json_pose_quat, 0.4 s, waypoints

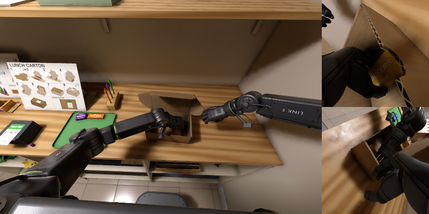R 468 -231 132, 27 -14 -95, -3 99 -15, 32, tips 12 17 104, 18 62 106, 4 62 106, -10 62 102, -23 64 92. L 492 -68 19, 34 3 -94, -8 100 0, 51, tips 12 -12 104, 17 -76 107, 4 -76 106, -11 -74 102, -23 -73 92. Base. Head 3 50. Camera 131 2 632, 64 4 -77, 5 -100 0
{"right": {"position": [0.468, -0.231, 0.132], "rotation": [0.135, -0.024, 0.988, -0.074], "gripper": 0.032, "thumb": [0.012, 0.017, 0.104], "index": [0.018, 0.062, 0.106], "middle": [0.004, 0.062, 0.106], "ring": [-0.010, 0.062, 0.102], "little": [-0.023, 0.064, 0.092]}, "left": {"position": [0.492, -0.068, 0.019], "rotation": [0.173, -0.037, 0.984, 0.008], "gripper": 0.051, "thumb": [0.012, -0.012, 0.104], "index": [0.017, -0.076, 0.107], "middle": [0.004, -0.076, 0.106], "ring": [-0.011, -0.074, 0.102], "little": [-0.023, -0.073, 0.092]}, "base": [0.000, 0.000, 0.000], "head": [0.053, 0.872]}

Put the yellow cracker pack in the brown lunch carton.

{"right": {"thumb": [0.013, 0.017, 0.105], "middle": [0.003, 0.062, 0.106], "little": [-0.023, 0.063, 0.092]}, "left": {"rotation": [0.173, -0.039, 0.984, 0.009], "gripper": 0.058, "thumb": [0.012, -0.007, 0.105], "index": [0.017, -0.079, 0.107], "middle": [0.004, -0.080, 0.106], "ring": [-0.011, -0.078, 0.102], "little": [-0.023, -0.076, 0.091]}, "head": [0.050, 0.871]}
